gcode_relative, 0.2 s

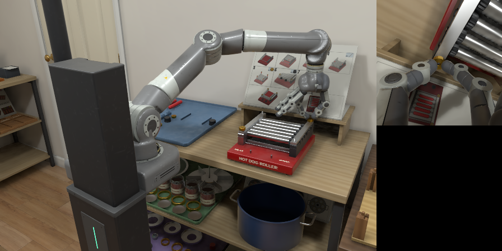R 655 -352 133, 5 0 -100, -44 90 -2, 6, tips 0 -16 176, 30 125 157, 0 14 178, -30 125 157. Base. Camera -592 -725 620, 72 58 -39, 61 -79 -5

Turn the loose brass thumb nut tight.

G91 G1 X-0.6 Y-0.2 Z5.8 A-0.4 B0.0 C5.5 S4.4
